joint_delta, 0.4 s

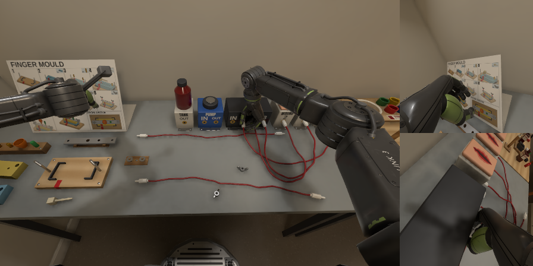R joints 79 21 -89 52 76 -91 129, 598 -190 49, 2 43 -90, -13 -89 -43, 8, tips 9 41 122, 17 63 126, 4 64 127, -14 59 123, -28 56 109. L joints 107 65 -114 119 31 -84 119, 532 365 221, 46 8 -88, -56 -75 -36, 25, tips 15 -27 124, 21 -66 125, 4 -67 125, -12 -67 121, -27 -69 109. Torso joints 460. Base. Head 0 50. Camera 93 2 575, 65 0 -76, 0 -100 0

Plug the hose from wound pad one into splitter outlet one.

R500499502484488528470492t512538476i503473488m501484492r502490496l500500500 L498496500495501502500501t500501500i500500500m500500500r500500500l500500500 B500500500
